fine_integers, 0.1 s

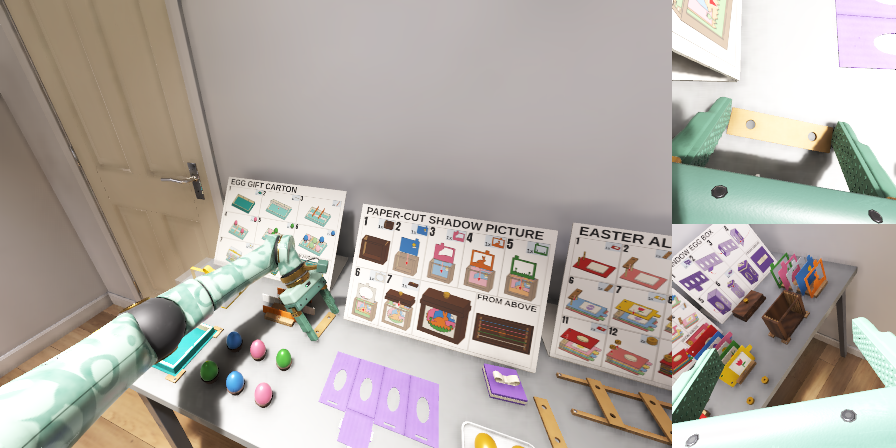R 131 -635 430, 62 -62 -48, -73 -67 -8, 110. L 596 210 16, -12 -57 -81, -98 20 0, 85. Base. Head 20 28. Camera 183 31 526, 83 30 -46, 34 -94 0
13056,-63469,42971,22065,-10373,13666,11000,59644,21031,1559,16447,-20237,5302,8518,0,0,0,3431,4833

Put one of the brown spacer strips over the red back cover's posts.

13080,-63458,42976,22063,-10372,13669,11000,59589,20993,2605,16452,-20247,5318,7508,26,-13,-4,3426,4836
